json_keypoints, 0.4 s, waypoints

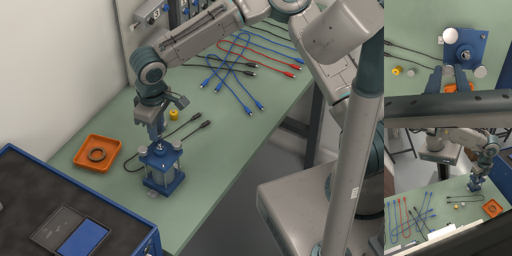R 383 398 147, -1 0 -100, -70 71 0, 23. Base. Camera -677 629 1336, 65 -20 -74, -34 -94 -5
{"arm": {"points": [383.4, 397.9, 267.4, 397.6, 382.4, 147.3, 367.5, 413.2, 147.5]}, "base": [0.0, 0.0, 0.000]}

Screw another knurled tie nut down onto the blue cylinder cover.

{"arm": {"points": [382.7, 398.1, 267.1, 380.3, 388.1, 147.2, 385.0, 407.5, 147.1]}, "base": [0.1, 0.1, -0.001]}
